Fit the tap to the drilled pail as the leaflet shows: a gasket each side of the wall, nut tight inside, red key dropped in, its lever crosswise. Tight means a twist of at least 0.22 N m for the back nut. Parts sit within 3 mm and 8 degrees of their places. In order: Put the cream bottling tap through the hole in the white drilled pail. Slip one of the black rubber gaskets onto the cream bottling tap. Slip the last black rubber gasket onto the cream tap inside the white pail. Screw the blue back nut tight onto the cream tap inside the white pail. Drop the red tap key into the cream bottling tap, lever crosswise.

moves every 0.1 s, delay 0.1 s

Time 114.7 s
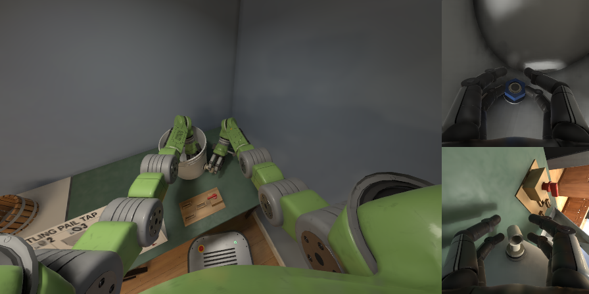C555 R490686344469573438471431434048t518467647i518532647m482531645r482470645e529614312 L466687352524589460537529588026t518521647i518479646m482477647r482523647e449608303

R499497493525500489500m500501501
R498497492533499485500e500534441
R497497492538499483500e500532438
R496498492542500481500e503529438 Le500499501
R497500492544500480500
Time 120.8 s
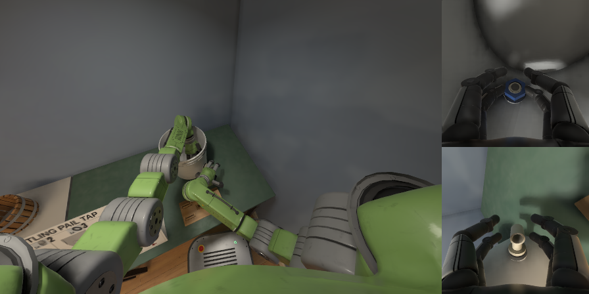C555 R489685341526567569473574438052t518466647i518534647m482533646r482466647e537642256 L466687353524589460537529588026t518521647i518479646m482477647r482523647e450608304

hold
R501501499t500503500i500497500m500498500r500503500
R501502500t500509500i500492500m500492500r500509500
R501502501t500512500i500488500m500488500r500512500
Rt500513500i500488500m500488500r500513500
Rt500506500i500489500m500490500r500506500
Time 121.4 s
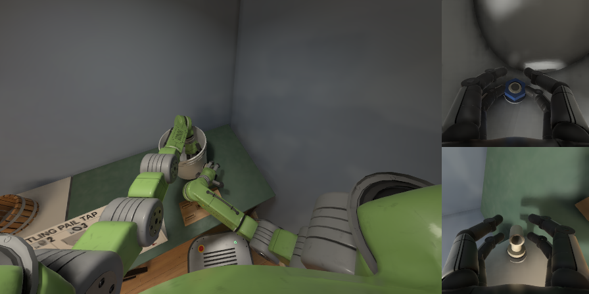C555 R489686342526568569473574438038t518474647i518528647m482527646r482473647e537642256 L466687353524589460537529588026t518521647i518479646m482477647r482523647e450608304

R500500499498500501500t500505500i500495500m500496500r500506500
R501499500490500504500t500502500i500499500m500499500r500502500
R502497502481501508500t500506498i500495498m500494498r500509497
R502497503471501513500t500510496i500487495m500486495r500515494
R502497504464500516500t500510495i500485494m500483493r500517493
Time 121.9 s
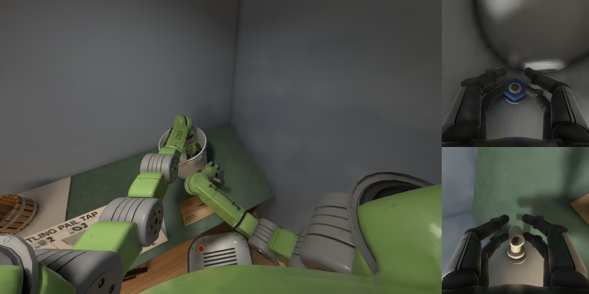C555 R489686342522579558468562428019t518483647i518518646m482521647r482481647e536641258 L466687353524589461537529588026t518521647i518479646m482477647r482523647e450608304

R503497504461500517500t500506497i500491496m500484494r500515494
R503497504459500518500t500492503i500508504m500496500r500501501
R502498505459500518500t500491504m500496500
R502498505460500518500m500495500
R503499504463500517500m500494499 L501499498
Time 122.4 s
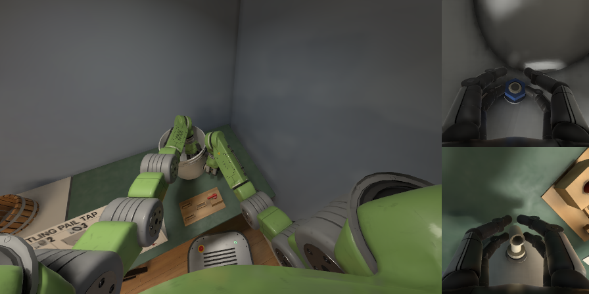C555 R489686343492599489460486409011t518485645i518513645m482521647r482481647e530632281 L466687353524589460537529588026t518521647i518479646m482477647r482523647e450608304

R503501504467500515500m500494499r500504499
R502501502474500511500i500501500m500493499r500505499
R502500500482500508500r500506498
R501499499491500504500m500493498
Rr500507498
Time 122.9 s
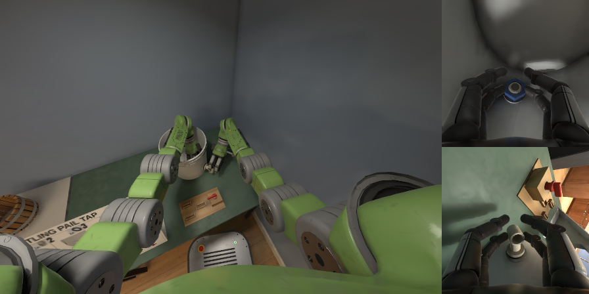C555 R490686343469573438471431433018t518483646i518517647m482519648r482480648e528615310 L467687352524589460537529588026t518521647i518479646m482477647r482523647e450608303

R501499497500500500500m500493497r500508498
R501499497m500492497r500509498
hold
Rm500492497r500510497
Rr500511497
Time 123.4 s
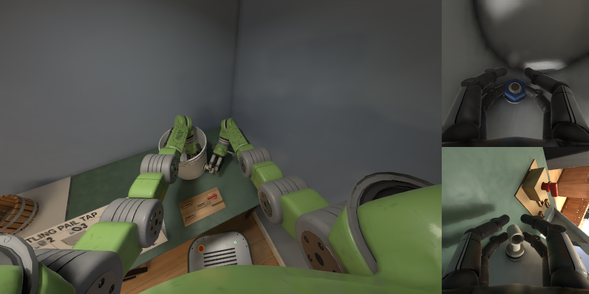C555 R490686343469571436472429435018t518483646i518517647m482518647r482479648e528614313 L467687352524589460537529588026t518521647i518479646m482477647r482523647e450608303

hold
R501498497r500512496
Rm500491496r500512496
Rr500513496
Rr500513496
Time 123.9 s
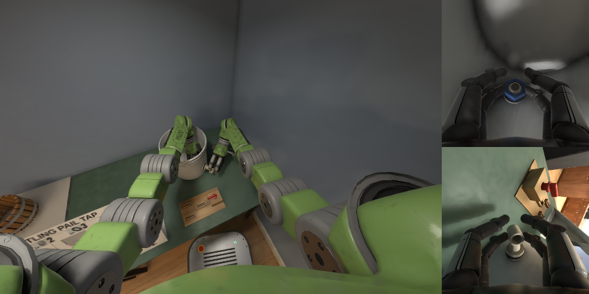C555 R490686343469571437472429435018t518483646i518517647m482518647r482480647e528614312 L467687352524589460537530588026t518521647i518479646m482477647r482523647e450608303

Rr500514496
Rt500495500i500505500m500495497r500510496
Rt500490500i500510500m500502498r500503497
R501498499t500485500i500515500m500509498r500495497
R501497499501500500500t500488500i500513500m500512499r500492498
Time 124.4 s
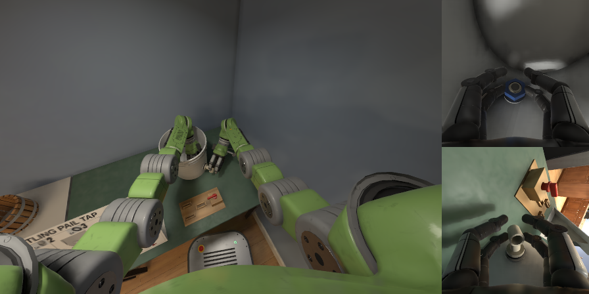C555 R490686343469571437472429435026t518479646i518521647m482520646r482480647e528614312 L467687352524589460537530588026t518521647i518479646m482477647r482523647e450608303

R501497499505500498500m500512500r500490499
R500497497513500494500m500508502r500491501 L500499498
R499497495521500491500r500493502
R498497493529500487500
R497497492536500484500
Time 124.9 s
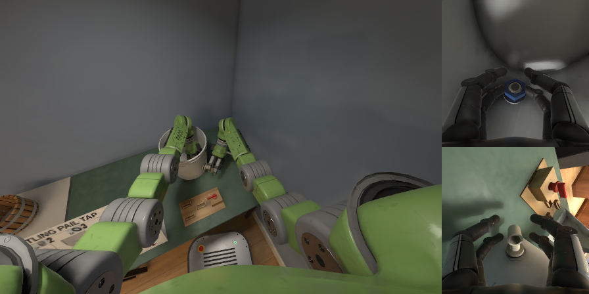C555 R490685343475584451466445423051t518467646i518533647m482533646r482469646e529622300 L467687352524589460537529588026t518521647i518479646m482477647r482523647e450608303

R497498491540499482500
R497499492543499480500
R497500493545500480500
R497502493546500480500
R497503493545500480500
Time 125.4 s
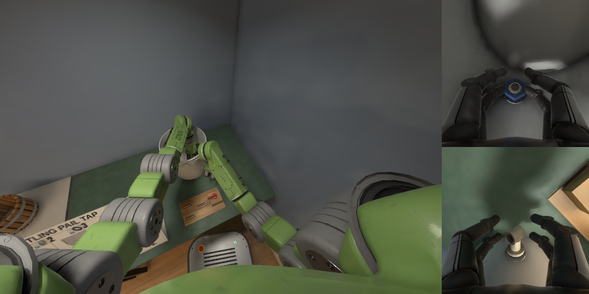C555 R490685342508597525461526412051t518467646i518534647m482533647r482467647e532636266 L467687352524589460537529588026t518521647i518479646m482477647r482523647e450608304

R497504494543499482500
R497503496534499486500
R498503497523499490500
R498502498513499495500
hold
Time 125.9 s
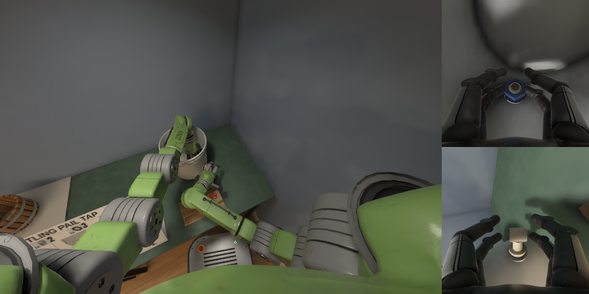C555 R489685341531554578478584451051t518467646i518534647m482533647r482467647e537642255 L467687353524589460537529588026t518521647i518479646m482477647r482523647e450608304

hold
hold
hold
hold
R500500500
hold
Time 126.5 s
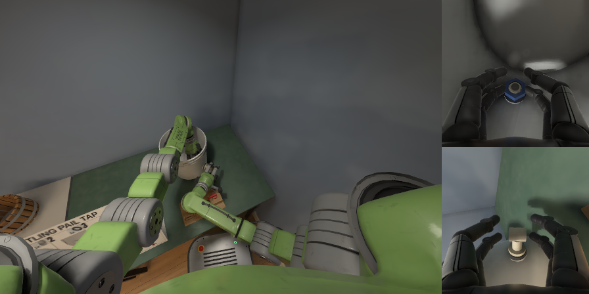C555 R489686341531550581480586454051t518467646i518534647m482533647r482467647e537643255 L467687352524589461537529588026t518521647i518479646m482477647r482523647e450608304

hold
R501501501t500501500i500498500m500498500r500502500
R501503502t500507500i500493500m500493500r500507500
R501503502t500512500i500488500m500488500r500512500
Rt500512500i500488500m500488500r500512500
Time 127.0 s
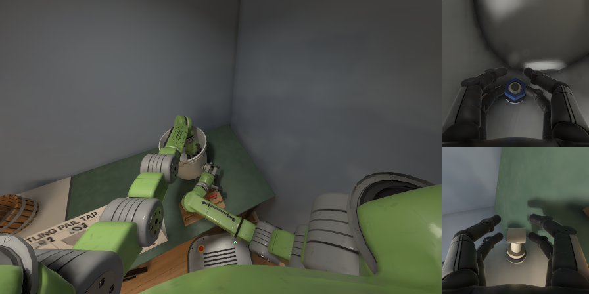C555 R489687342531550581480586454044t518470647i518530647m482530647r482470647e537643255 L467687352524589461537529588026t518521647i518479646m482477647r482523647e450608304

Rt500512500i500488500m500488500r500512500
Rt500502499i500496499m500496499r500504499
R500499500496500502500t500509497i500487496m500487496r500513496
R501498500490500504500t500504500i500496500m500496500r500504500
R502497501480500509500t500504499i500494498m500494498r500506498
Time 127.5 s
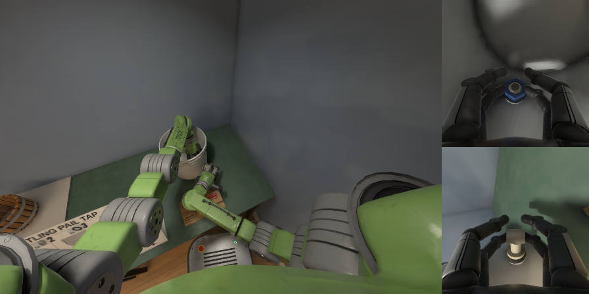C555 R489687342530555578478584450014t518485645i518515645m482518646r482483646e537643255 L467687352524589461537529588026t518521647i518479646m482477647r482523647e450608304

R502496502470500513500t500507497i500488495m500484493r500516493
R502496503463500516500t500514493i500478489m500474487r500527487
R502496504460500517500t500513493i500480489m500474487r500528486
R501495504459500518500t500511496i500485493m500478490r500523490
R501496504459500518500t500510496i500487494m500481492r500518492
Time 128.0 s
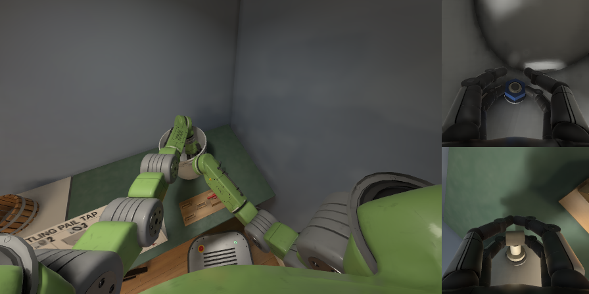C555 R490687342509595529462530413000t518492642i518503641m482508642r482494641e534638263 L467687353524589460537529588026t518521647i518479646m482477647r482523647e450608304

R502497505459500518500r500515494
R502498505459501518500t500509497i500489495m500485495r500513496
R502499504462501517500t500493504i500510505m500508506r500489507
R502500504466501515500m500510506r500487507
R502500503473500512500m500510506r500486507
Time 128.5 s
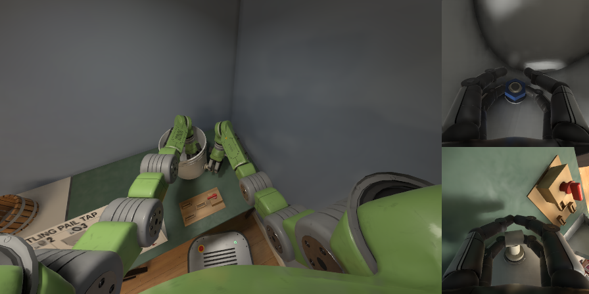C555 R489686342477587456466451420000t518490645i518506644m482512645r482494643e529625293 L466687352524589461536529588026t518521647i518479646m482477647r482523647e450608303

R502499501481500508500i500505502m500504502r500486506
R501499499490501504500r500486505
Rm500497499r500487504
R501500497500500499500m500496498r500487504
R501501497m500495498
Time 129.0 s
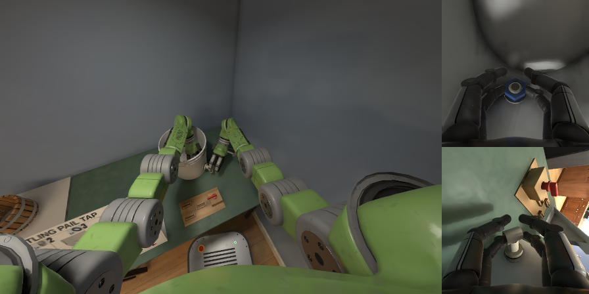C555 R489685343468570437472429435012t518486647i518514647m482520649r482488647e529614312 L466687352524589461536529588026t518521647i518479646m482477647r482524647e450608303

Rm500494498r500487503
Rm500493497
hold
Rt500494500i500506500m500498497r500480503
R501500498t500489500i500512500m500505497r500473502
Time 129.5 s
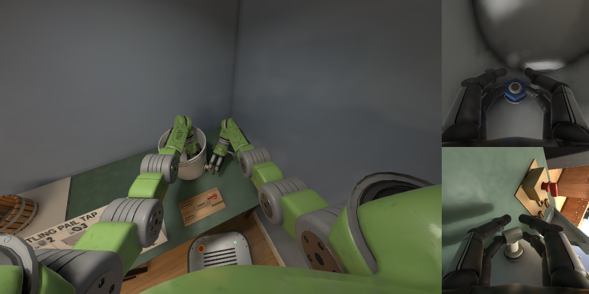C555 R489685343468571437473429435012t518486647i518514647m482519648r482487646e529614313 L466687353524589461536529589026t518521647i518479646m482477647r482524647e450608303

Rt500484500i500516500m500512497r500464500
R501501498t500484499i500517500m500518497r500459498
R501502498501500498500m500514500r500460498
R500502497504500497500m500507501r500469498
R499498497512500494500t500498500m500502502r500506501e501521473
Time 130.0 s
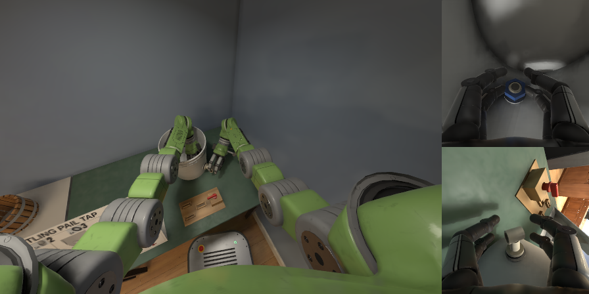C555 R490686343469572438472431434052t518466646i518534647m482535645r482447645e528614312 L467687352524589460536529588026t518521647i518479646m482477647r482523647e450608303

R499497494520500490500r500519502
R498497492529500487500r500520503
R498498492537500483500r500512501
R497498492543500480500
R497499492545500480500
